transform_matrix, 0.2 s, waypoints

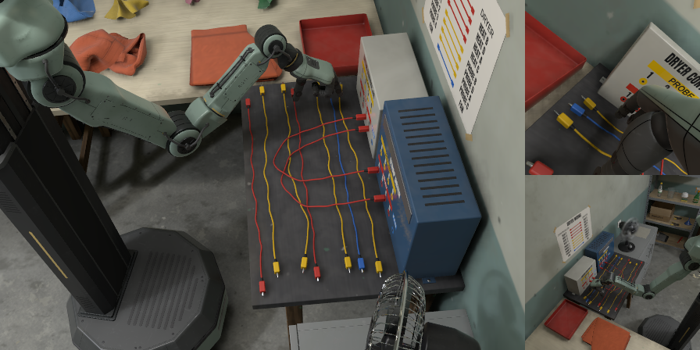R 594 386 53, 0 0 -100, 97 22 0, 73, tips 22 -4 150, 21 125 149, 8 51 88, -14 47 78. Base. Camera 713 -761 1222, -16 58 -80, 98 17 -7
matrix: -0.224 0.975 -0.002 0.594 0.975 0.224 0.001 0.386 0.002 -0.001 -1.000 0.053; gripper: 0.073; thumb: 0.022 -0.004 0.150; index: 0.021 0.125 0.149; middle: 0.008 0.051 0.088; ring: -0.014 0.047 0.078
base: 0.000 0.000 0.000

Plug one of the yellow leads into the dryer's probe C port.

gripper: 0.082; thumb: 0.020 -0.013 0.147; index: 0.020 0.125 0.149; middle: 0.008 0.052 0.090; ring: -0.014 0.048 0.080
